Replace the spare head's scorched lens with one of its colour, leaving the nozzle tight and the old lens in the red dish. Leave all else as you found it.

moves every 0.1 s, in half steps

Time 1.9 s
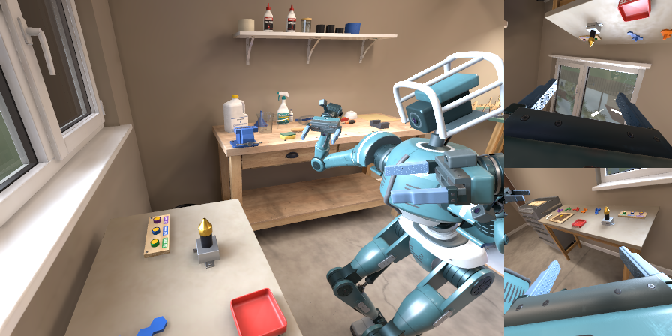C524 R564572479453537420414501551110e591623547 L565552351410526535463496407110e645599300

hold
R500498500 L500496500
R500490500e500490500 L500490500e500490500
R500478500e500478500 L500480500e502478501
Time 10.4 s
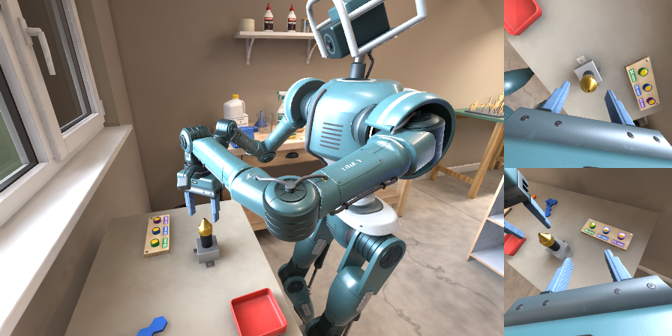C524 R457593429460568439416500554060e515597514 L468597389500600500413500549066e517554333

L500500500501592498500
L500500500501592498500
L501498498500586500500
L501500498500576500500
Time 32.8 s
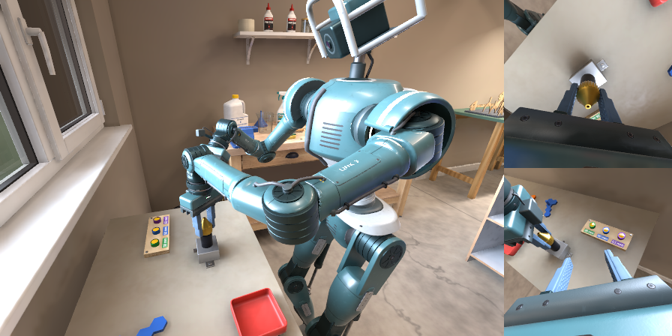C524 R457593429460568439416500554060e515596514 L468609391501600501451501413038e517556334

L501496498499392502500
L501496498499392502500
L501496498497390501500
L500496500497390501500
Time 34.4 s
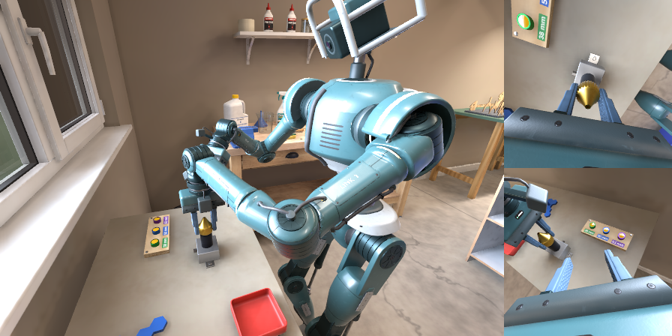C524 R457592429460568439416500554060e515597514 L468609390501600500594499535038e520568337

L500494500499556502509
L500498500498582499500
L501504498499600497500
L501502498501606498500
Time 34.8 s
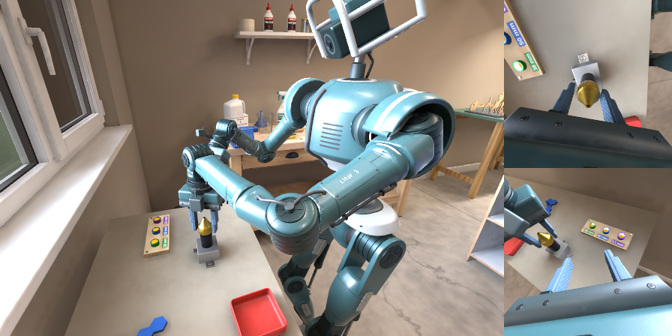C524 R457593429460568439416500554060e515597514 L468609390500600500596500470047e519564336

L502500501500606500500
L502502501500606500500
L501502498499606497500
L499502497499606497500
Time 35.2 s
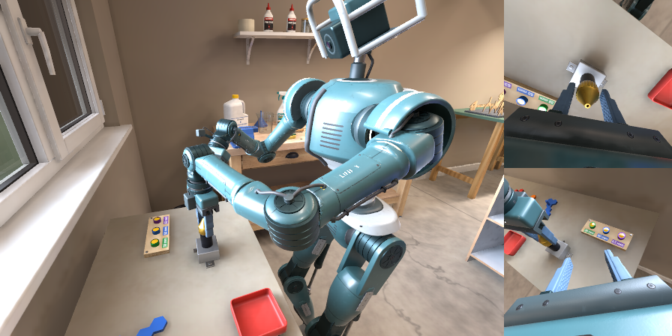C524 R457593429460568439416500554060e515597514 L468609390500600500553500415047e518560335

L500500500500608500500
L500500500500608500500
L500500500501608498500
L500500500501606498500
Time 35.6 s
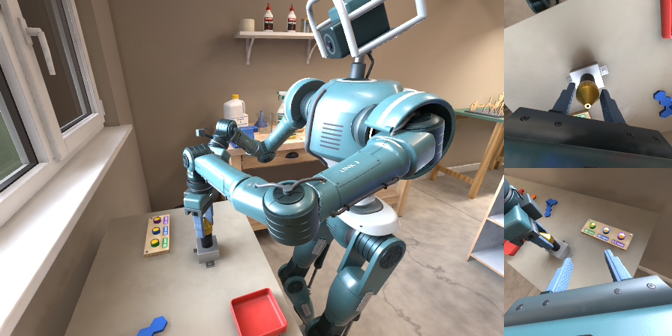C524 R457592429460568439416500554060e515597514 L468609390500600500464500407047e517557334

L500500500501606498500
L500500500500608500500
L500500500500608500500
L500502500499606497500
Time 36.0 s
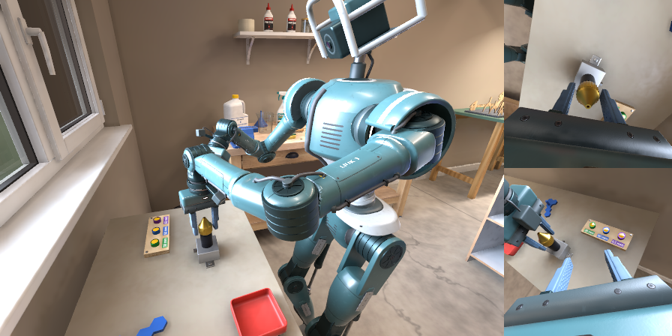C524 R457592429460568439416500554060e515597514 L468609391500600500407500462047e517554333

L500500500499606497500
L500500500501608498500
L500500500500608500500
L500500500500608500500
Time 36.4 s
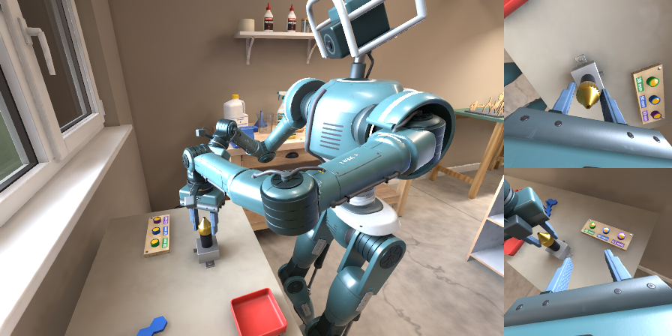C524 R457592429460568439416500554060e515597514 L468609391500600500409500542047e516551333

L500500500501606498500
L500500500501606498500
L500502500501608498500
L500502500498608499500
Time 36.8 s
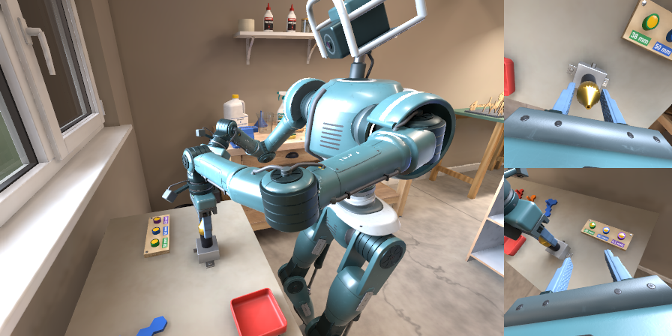C524 R457592429460568439416500554060e515597514 L468609391500600500459500591047e516549333

L500500500500606500500
L500500500501608498500
L501500498499600497500
L500500500500562500500
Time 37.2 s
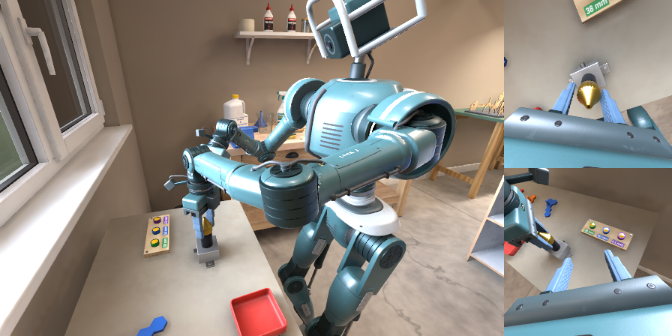C524 R457592429460568439416500554060e515597514 L468609391500600500541500591047e516548333

L499500502500522500500
L500500500
hold
L500500500500494500460
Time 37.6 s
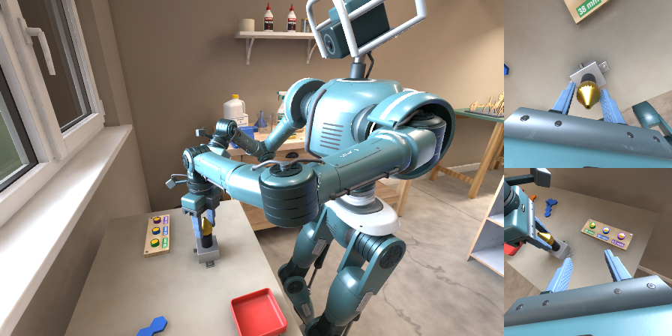C524 R457592429460568439416500554060e515597514 L468610391500600500545500589047e516548333

L500500500500472500460
L500498500499446502460
L499498497499420502462
L499498497499402502500
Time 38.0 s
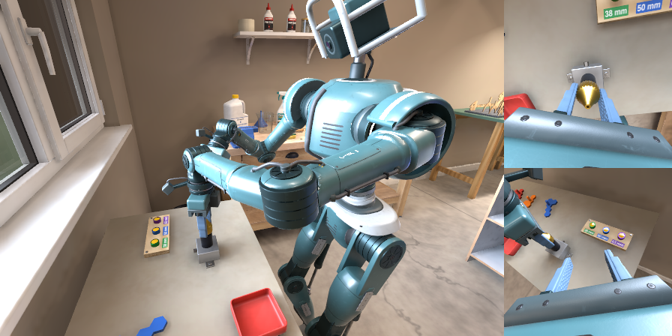C524 R457593429460568439416500554060e515597514 L468610391500600500499500600038e516548333

L499498497499394502500
L499498497499392502500
L499498497499392502500
L499498497499392502500
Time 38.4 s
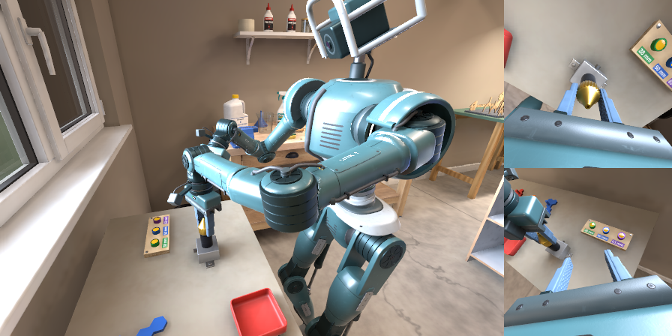C524 R457592429460568439416500554060e515597514 L468610391501600500434500575038e516550333

L499496497499392502500e505514498
L499496497499392502500
L499496497499392504500
L499496497499392504500
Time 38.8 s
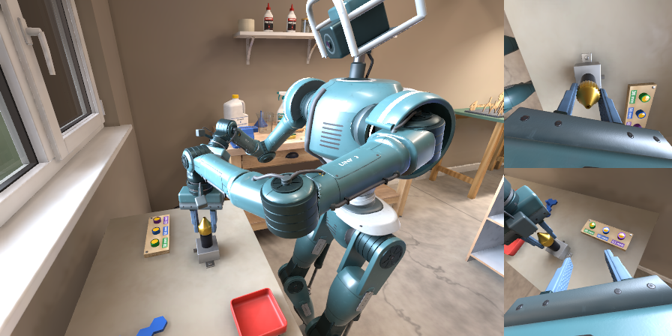C524 R457593429460568439416500554060e515596514 L468609391501600501400501492038e517553333

L500496496499394502500
L501496496497394501500
L501496498497392501500
L501496498497392501500
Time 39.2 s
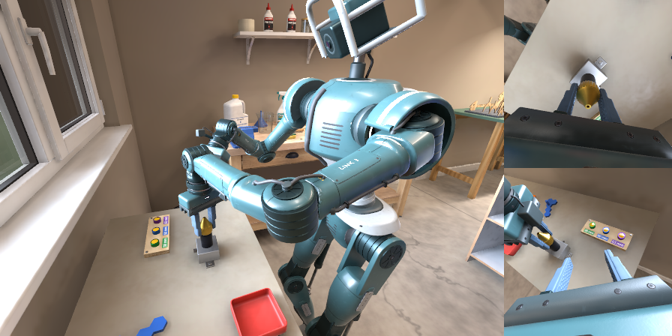C524 R457593429460568439416500554060e515596514 L468609391501600501437501422038e517555333

L501494498497392501500
L501494498497392503500
L501494498497394503500
L503494499497394501500
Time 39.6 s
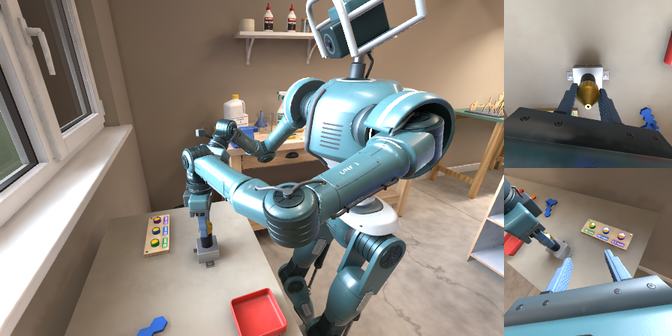C524 R457593429460568439416500554060e515597514 L468609391500600501514501401038e518558334

L503494499497392501500
L502494501497392501500
L502494501497394501500e504520508
L502492501499394502500
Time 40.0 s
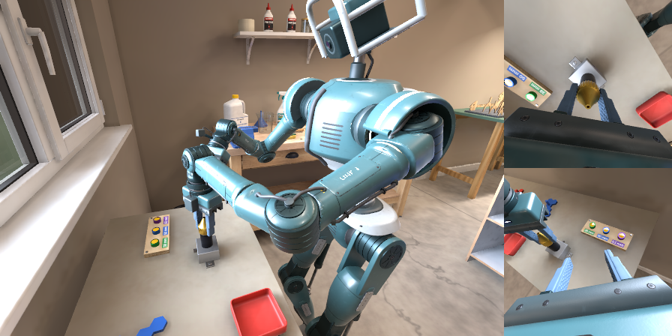C524 R457593429460568439416500554060e515597514 L468609390500600501576500435038e519562335

L502492501499394502500
L502498501500392500500
L500502500500392500500
L497500501500400500500
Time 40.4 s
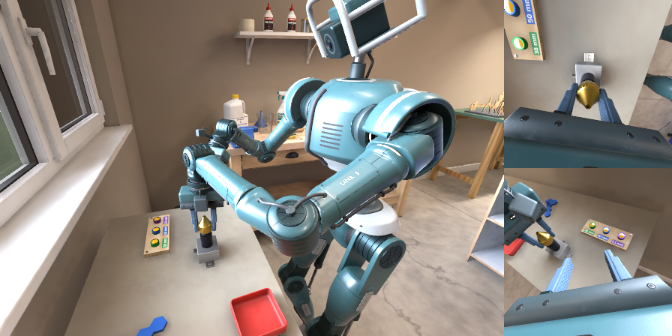C524 R457592429460568439416500554060e515596514 L468608390500600500599500511038e519566336

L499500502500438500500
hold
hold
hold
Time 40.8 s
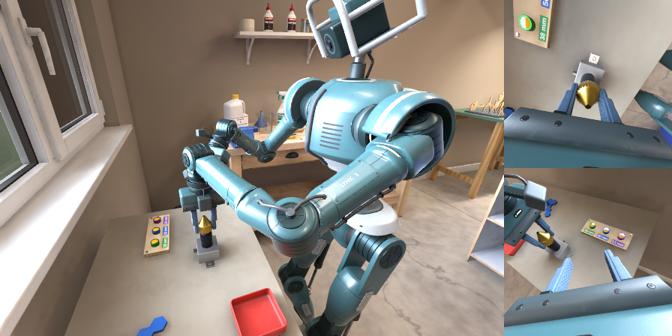C524 R457593429460568439416500554060e515597514 L468609390500600500593500537038e519567337

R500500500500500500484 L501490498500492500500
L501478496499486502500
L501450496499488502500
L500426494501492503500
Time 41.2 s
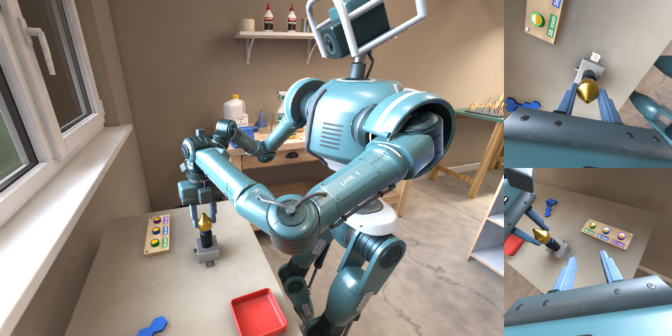C524 R457593429460568439416500554044e515597514 L468601390499600500589501545039e519565337

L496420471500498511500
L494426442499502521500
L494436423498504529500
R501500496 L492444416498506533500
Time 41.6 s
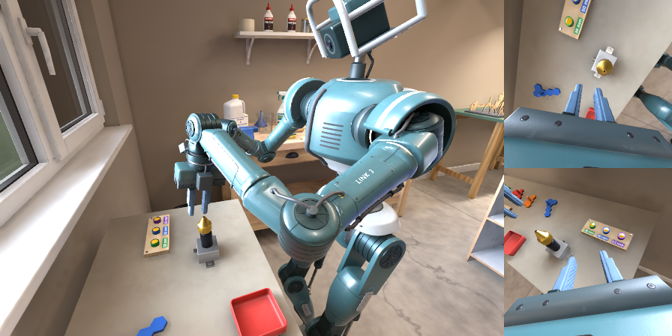C524 R457593429460568439416500554044e515597514 L466585376481598499588518544018e523559326

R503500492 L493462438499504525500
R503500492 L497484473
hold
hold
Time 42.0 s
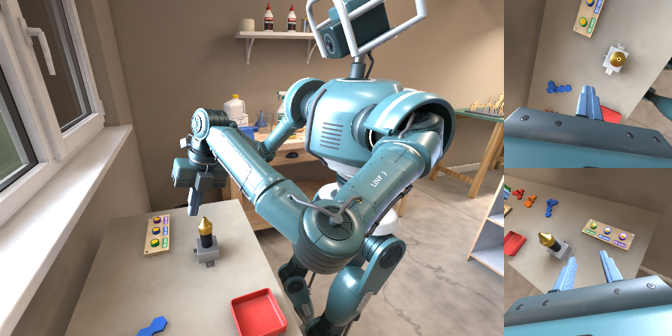C524 R457593428460568439416500554044e514597513 L466581370473596500587525543000e528557319

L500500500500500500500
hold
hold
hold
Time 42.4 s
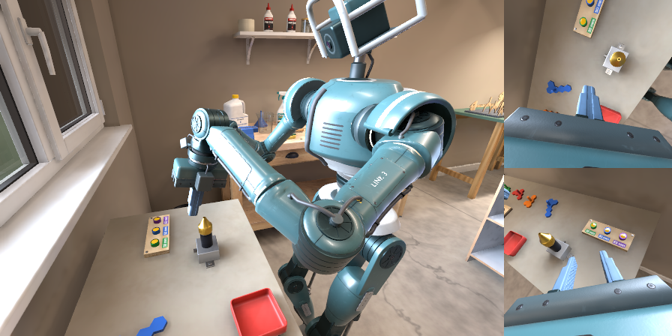C524 R457593427460568439416500554044e514597513 L466581370473596500587525543000e528557319

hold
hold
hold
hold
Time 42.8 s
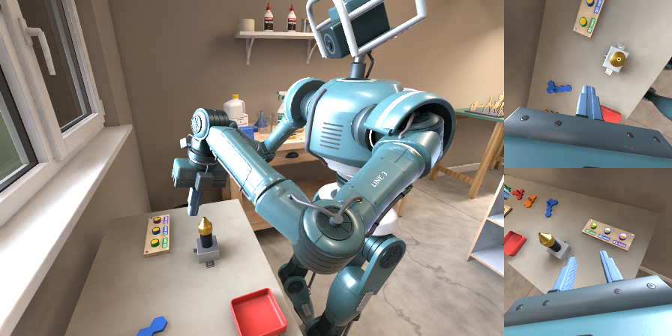C524 R457593427460568439416500554044e514597513 L466581370473596500587525543000e528557319

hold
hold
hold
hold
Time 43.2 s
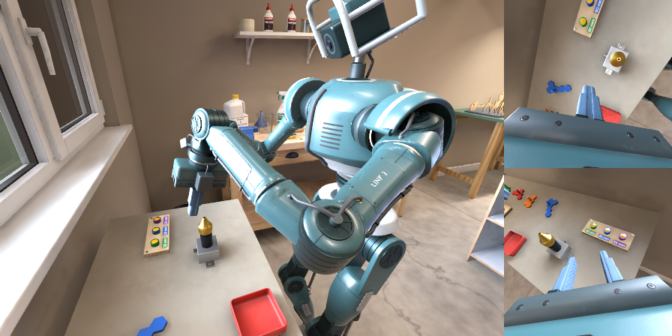C524 R457593427460568439416500554044e514597513 L466581370473596500587525543000e528557319

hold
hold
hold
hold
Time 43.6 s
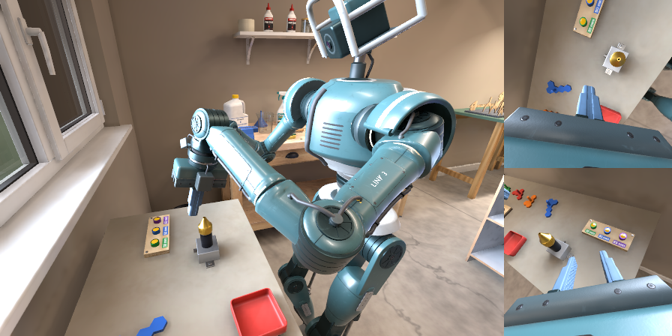C524 R457593428460568439416500554044e514597513 L466581370473596500587525543000e528557319

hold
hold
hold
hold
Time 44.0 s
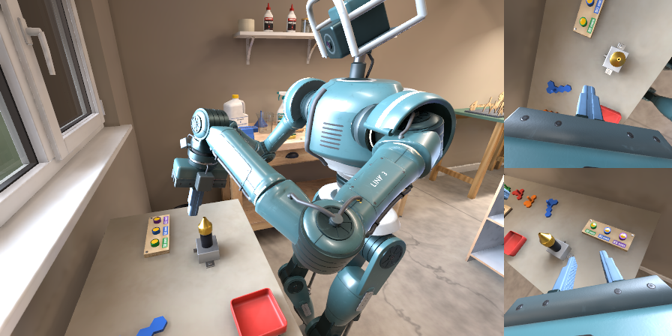C524 R457593428460568439416500554044e514597513 L466581370473596500587525543000e528557319

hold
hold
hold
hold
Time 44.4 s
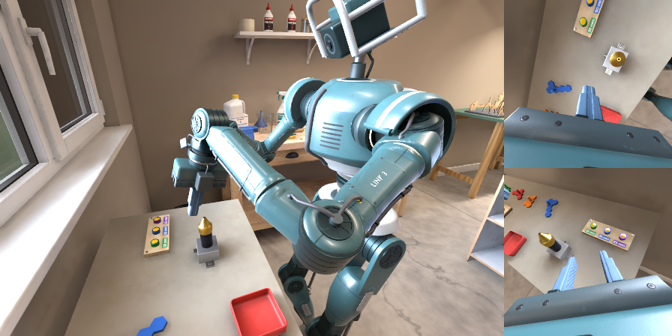C524 R457593427460568439416500554044e514597513 L466581370473596500587525543000e528557319

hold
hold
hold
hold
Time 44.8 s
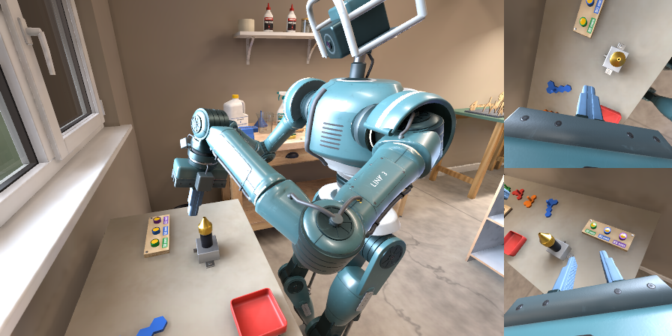C524 R457593427460568439416500554044e514597513 L466581370473596500587525543000e528557319

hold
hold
L501504509497508497540
L503512520496516492540
